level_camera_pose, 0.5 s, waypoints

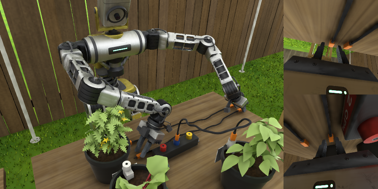R -10 642 619, -43 84 -33, 61 0 -80, 28. L 544 643 945, 55 77 33, -51 0 86, 40. Base. Camera 668, 0 51 86, 100 1 0
R497661405457584467561500420028 L636661486555577533449500586040 B500500500

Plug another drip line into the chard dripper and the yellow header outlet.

R497664405457584467561500421028 L636663486555577533449500586040
